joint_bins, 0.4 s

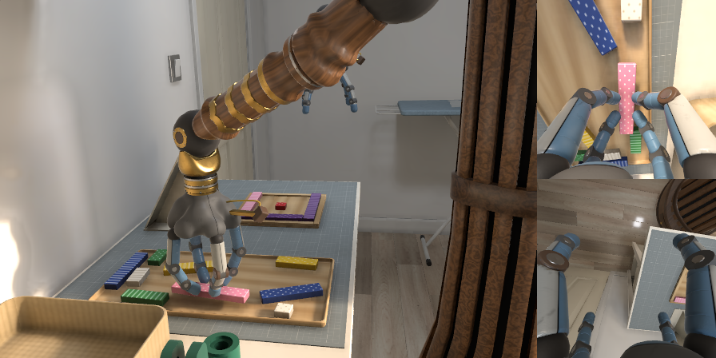R joints 44 78 -122 95 73 -60 -31, 635 -237 248, 0 0 -100, 0 100 0, 195, tips 0 -110 179, 109 0 179, 0 109 179, -109 0 179. L joints -46 -49 46 96 37 -63 -21, 230 563 48, 0 1 -100, -97 25 0, 34, tips 0 26 178, 27 -1 179, 1 -27 178, -27 2 178. Torso joints 689. Base. Camera -465 1013 490, 72 -63 -29, -67 -74 -4

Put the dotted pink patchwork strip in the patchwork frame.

128 128 128 127 128 128 128 255 128 128 128 128 128 128 128 128 128 128 128 128 127 134 121 156 112 105 157 25 128 128 128 128 128 128 128 128 128 128 128 128 128 128 128 128
